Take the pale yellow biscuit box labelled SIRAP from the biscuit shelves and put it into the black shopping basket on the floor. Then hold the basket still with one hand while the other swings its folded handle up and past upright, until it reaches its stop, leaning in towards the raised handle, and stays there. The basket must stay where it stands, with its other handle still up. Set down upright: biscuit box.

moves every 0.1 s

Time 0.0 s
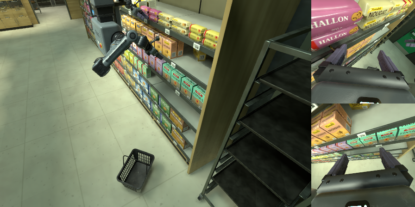C540 R502634558549565558558526423094e408629498 L475600691577551462466483408094e385602769

hold
R508492503501498496500 L498501499500501501500
R521480508502496489500 L495502497500502501500
R529473511503495485500 L493502496500503502500
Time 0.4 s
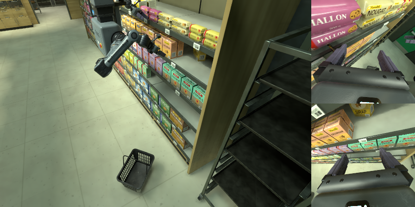C540 R508628561553558562563521426094e411630497 L474600690576552461464482408094e384602769

R530472512504494485500 L492503495499504503500
R529472512505494484500 L492503495499504502500
R526473513506495484500e522509498 L491504495500504502500
R523474514506495485500e521510499 L490503494500505503500
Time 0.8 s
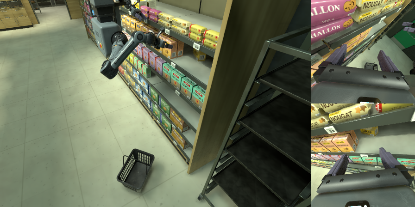C540 R521616566559540570573510433094e421632495 L470602688571555456459480411094e383603769

R521476515507495485500e517512501 L489503493499506503500
R515479515507495486500 L488504493499506504500
R509484515507496488500 L487506493500506504500
R505489514507497491500 L487505493500506504500
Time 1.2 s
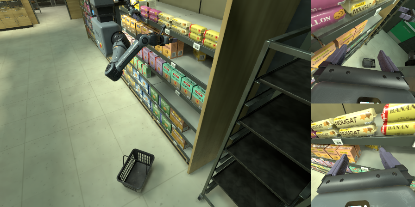C540 R527608572560523577579502438094e427637496 L465604685564558450453477414094e382603769

R500494512505497493500 L489504494499505503500
R498497508503498495500 L493502496499503502500
R499499503502500498500 L497501498
hold
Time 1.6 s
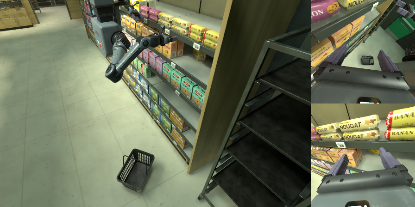C540 R527606576559514580580500440094e427640497 L462605683560559446450475417094e381604770

hold
B500499500
B500491500
B500478500
B500465500
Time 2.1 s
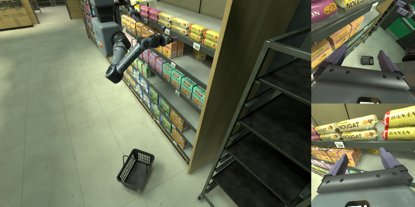C540 R529606572559514580580500440094e429640493 L464605680560560446450475417094e383604766

R500499499 B500454499
B500446499
B500441499
B500441500
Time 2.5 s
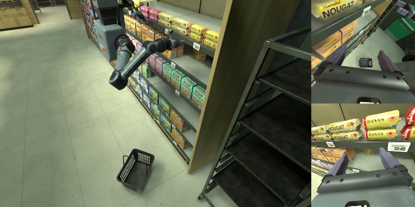C540 R538606555559514579580500440094e440640473 L473605662560559446450475417094e395604746

B500445500
B500452500
B500462499
B500475499
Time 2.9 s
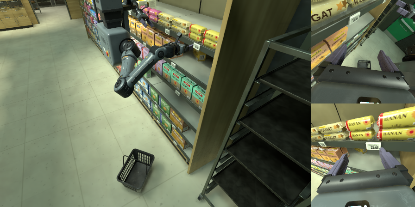C540 R550606532559514579580500440094e450640454 L486605640560559446450475417094e405604727

B500489500
hold
hold
hold
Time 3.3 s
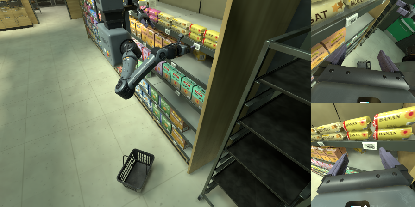C540 R552606530559514579580500440094e452640451 L487605637560560446450475417094e407604724

hold
hold
R500501500 L500501500
R500504500e500504500 L500504500e500504500
R500509500e500510500 L500509500e500510500
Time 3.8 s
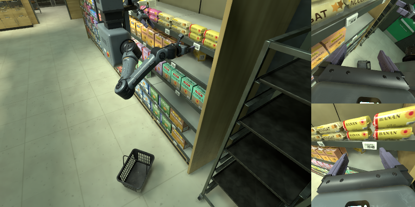C540 R552607530559514579580500440094e451641451 L487606638560559446450475417094e407605724

R500515500e501515500 L500515500e500515500
R500519500e500519500 L500519500e500519500
R500523500e498521500 L500523500e499522500
R500526500e497523501 L500526500e499524500
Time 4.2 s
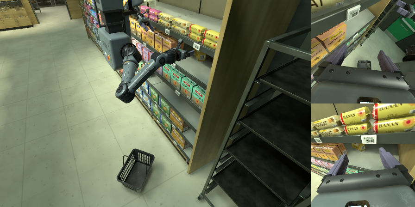C540 R552615530559514579580500440094e451649451 L487614637560559446450475417094e406613724

R500523500e498521501 L500523500e499522500
R500520500e499519500 L500520500e499519500
R500520500e500520500 L500520500e500520500
R500520500e500521500 L500521500e500521500
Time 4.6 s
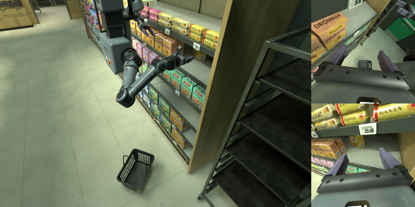C540 R552624530559514579580500440094e451658451 L487623637560559446450475417094e406623724

R500519500e501520500 L500519500e500520500
R500519500e500520500 L500519500e500520500
R500520500e500520500 L500520500e500520500
R500521500e500520500 L500521500e500520500
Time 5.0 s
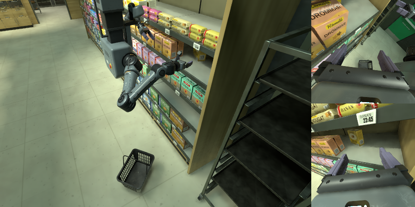C540 R552634530559514579580500440094e451667451 L487633637560559446450475417094e406632724

R500521500e500520500 L500520500e500520500
R500520500e500520500 L500520500e500521500
R500520500e500520500 L500520500e500521500
R500520500e500521500 L500520500e500521500
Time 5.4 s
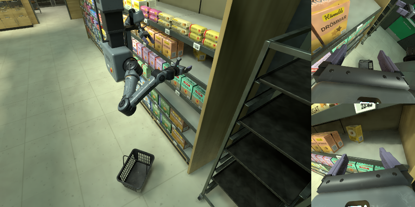C540 R552644530559514579580500440094e450676451 L487642637560559446450475417094e406641724

R500520500e501521500 L500520500e500521500
R500521500e501522500 L500521500e500521500
R500520500e501521500 L500520500e501521500
R500516500e503519500 L500516500e502518500
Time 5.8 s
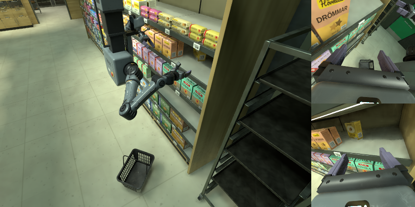C540 R552653530559514579580500440094e451686451 L487652637560559446450475417094e406650724

R500510500e503514499 L500510500e502512499
L500504500
R500501500 L500501500
hold
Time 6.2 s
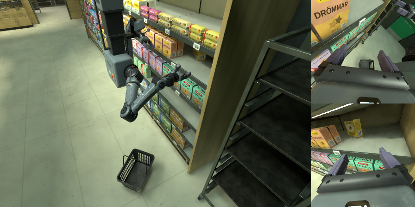C540 R552655530559514579580500440094e452689451 L487654637560559446450475417094e407653724

hold
hold
R511500520500497500500
R523499540500494500500
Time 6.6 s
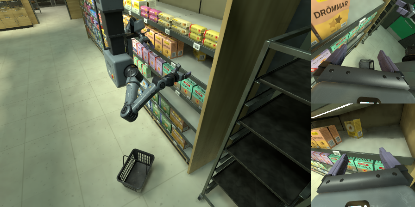C540 R553655533558514581581500442094e455688451 L487654637559560446450475417094e407654724

R528499546500493500500
R527499545500493500500e550479502
R526500544500492500500e552481507
R528499544500492500500
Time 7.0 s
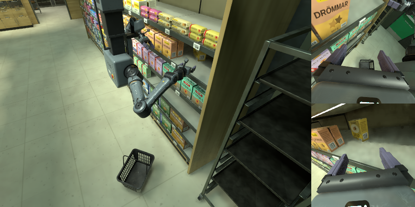C540 R565655554547514587588500452094e478678451 L487654637560559446450475417094e407653724

R529499544500491500500
R529500543500490500500
R529501542500490500500
R530501542501490499500
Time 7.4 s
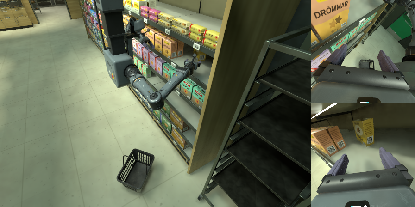C540 R578655573534515593594500466094e500667459 L487654637560559446450475417094e407653724

R531500541501489499500
R531501540500488500500
R532501540500488500500
R532502539500487500500e540484547
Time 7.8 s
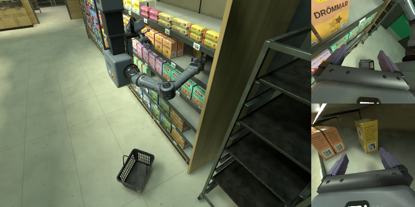C540 R593655592516514598599500484094e520659476 L487654637560559446450475417094e407653724

R530502537500487500500e536487550
R528501535500489500500e532492553
R522502531500491500500e524496546
R515501526501494500500e517498538
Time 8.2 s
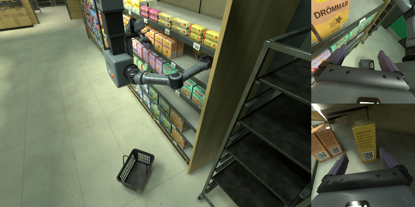C540 R605656607497514599600500503094e534654498 L487654638560559446450475417094e407654724

R509500519500497500500
R504501513500499500500
R501500506
hold
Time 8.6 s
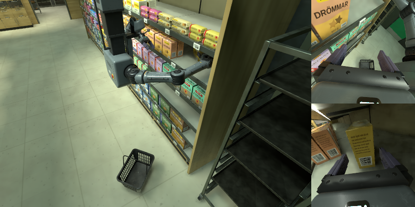C540 R607656613494514599600500506094e537654506 L487654637560559446450475417094e407653724

hold
hold
R501500507506500500500
R501501514511499501500
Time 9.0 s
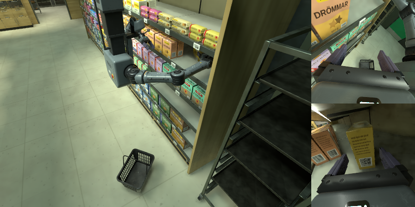C540 R607656614495512599600500506094e537656506 L487654637560559446450475417094e407653724

R500503522510499501500
R499501528506500500500
R498500532
R498500533
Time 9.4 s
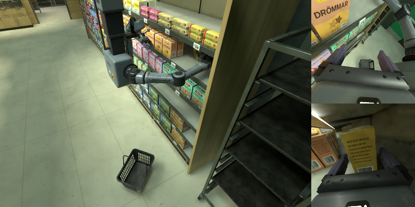C540 R607656626493500600600500507094e540661514 L487654637560559446450475417094e407653724

R498500531
R499500528500500500493
R499500522
R499500515
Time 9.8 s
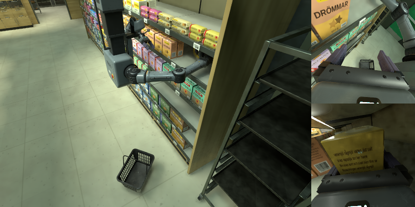C540 R606656638493500600600500507094e542661524 L487654637560559446450475417094e407653724

R499500507500501500493
hold
R500500501500500500493
hold
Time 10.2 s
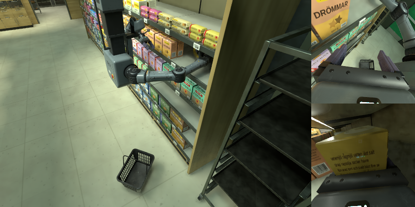C540 R606656640494500600600500506075e542661525 L487654637560559446450475417094e407654724

R500500501500500500493
hold
R500499499
R500491491
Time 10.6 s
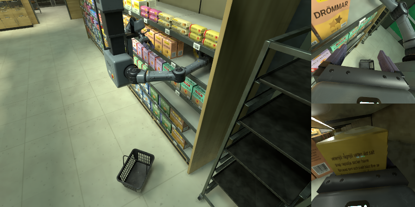C540 R606656640494500600600500506074e542661525 L487654637560559446450475417094e406654724

R499482480500500500493
R492478471501501500504
R483483468
R473491465501501500500
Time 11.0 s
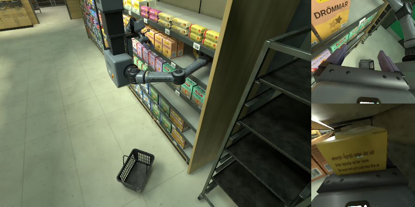C540 R603651631495501600600500505074e539658512 L487654637560559446450475417094e407654724

R467495463501501499500
R465497461502501499500
R465498461502501500500
R465498462501502500500
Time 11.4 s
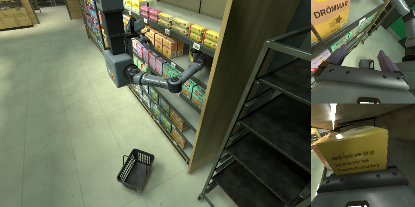C540 R586650612498501600600500502074e529660489 L487654637559559446450475417094e406654724

R465497462501502500500
R465497461501501500500
R466498461501501500500
R466498462501501500500
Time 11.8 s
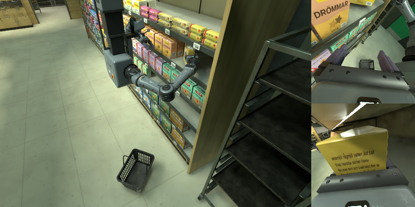C540 R571649595501501600600500499074e514663470 L487654637560559446450475417094e406654724

R465498462501501500500
R464498463
R462497467e456512475 Le500500500
R456498475501495500500
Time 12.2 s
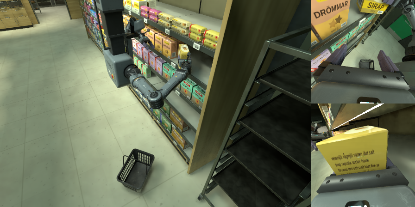C540 R554649579503501600600500497074e495667457 L487654637560559446450475417094e406654724

R451498484502489500500
R451498489501487500500
R455498491501488500500
R466498493501491500500
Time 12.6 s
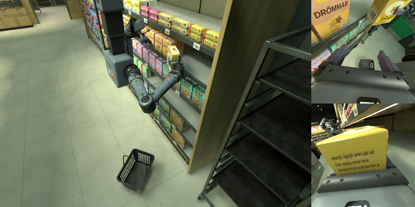C540 R532649573486501599599500514074e483670452 L487654637560559446450475417094e406654724

R478498496501494500500e492506498
R490498498501496500500
hold
hold
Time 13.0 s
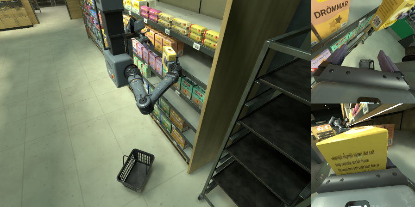C540 R526649572479501598598500521074e480672451 L487654638560559446450475417094e406654724

hold
R500499500502500500500
B498499500
B493494500
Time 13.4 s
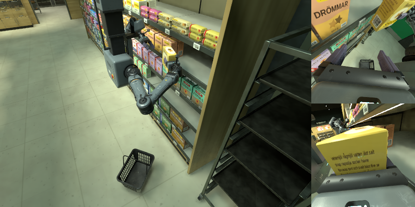C540 R526649571479500598598500521074e480672451 L487654637560559446450475417094e406654724

B487486500
B479478500
R501498498 B472472499
B467466499
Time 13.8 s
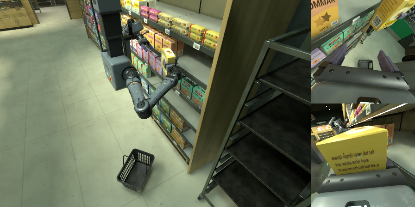C540 R523649560479500598598500521074e477672439 L484654625559559446450475417094e403654712

B463462500
B459458500
B456455499
B454453499
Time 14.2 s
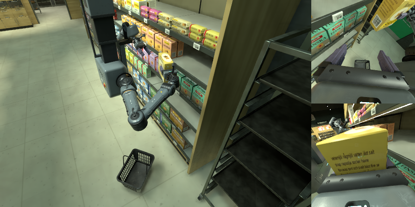C540 R516649534480500598598500520074e470672414 L477654600559560446449475417094e397654687

B454453499
B455454499
B457456500
B460459500
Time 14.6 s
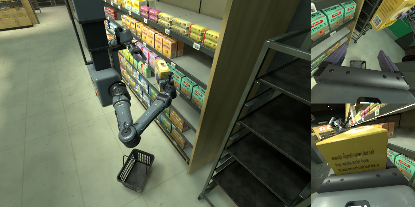C540 R508649506480500598598500520074e462672386 L469654572559559446449475417094e389654659

B464463499
B468468499
B474473500
B481480500
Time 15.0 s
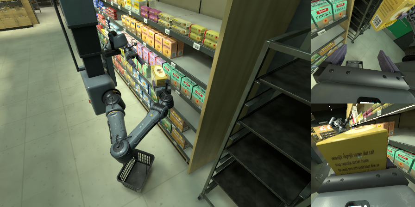C540 R502649486480500598598500520074e456672366 L464654552559559446449475418094e384654639

B487487500
hold
hold
hold
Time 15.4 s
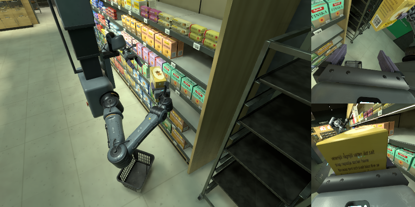C540 R501649481480500598598500520074e455672361 L462654547559560446449475417094e382654635

hold
hold
hold
hold
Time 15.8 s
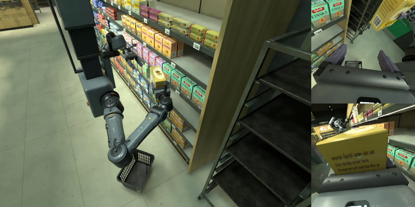C540 R501649482480500598598500520074e455672361 L463654548559559446449475418094e382654635

R500499500
R500501500 L500502500
R500504500e501506500 L500506500e500506500
R501508500e501511500 L500509500e501510500
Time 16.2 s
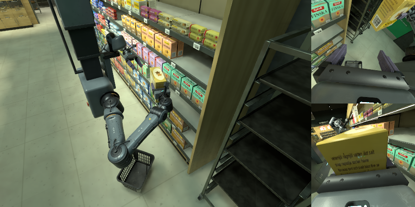C540 R501651481480500598598500520074e454673361 L462656548559560446449475418094e382655635

R501511500e501514500 L500512500e501512499
R500513500e500515500 L501514500e500515500
R500516500e500519500 L501518500e500518500
R500519500e500520500 L500520500e500520500
